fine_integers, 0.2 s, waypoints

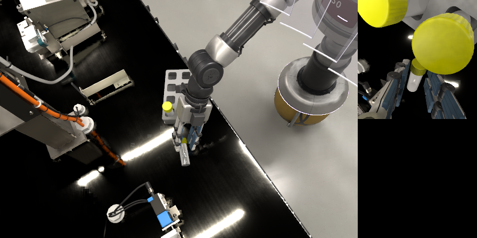R 811 106 37, 48 25 -84, -86 31 -41, 36. Camera 858 365 807, -8 -40 -91, -86 49 -13
81064,10558,3669,-15753,20384,-1416,3572

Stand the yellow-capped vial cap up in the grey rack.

81086,10566,3595,-15751,20377,-1422,1782
